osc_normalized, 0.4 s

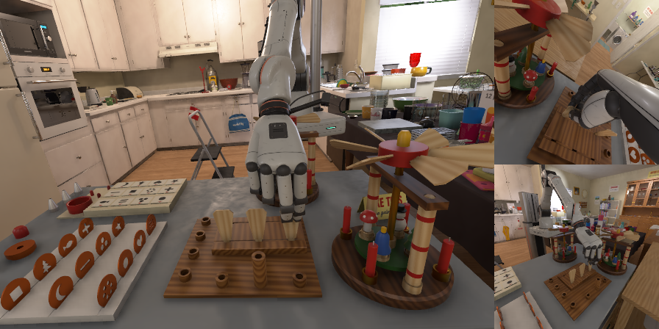R 741 -315 98, 0 0 -100, 95 -30 0, 0, tips 21 55 176, 33 75 178, 9 77 177, -14 57 88, -30 57 79. Base. Camera 1154 -481 371, -92 19 -35, 23 97 -8

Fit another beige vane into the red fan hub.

[-0.017, -0.003, 0.159, 0.014, 0.008, -0.001, 0.99, 0.000, 0.000, 0.000, 0.000, 0.000, 0.000, 0.000, 0.000, 0.000, 0.001, 0.006, -0.023, -0.005, 0.006, -0.016, 0.000, 0.000, 0.000]
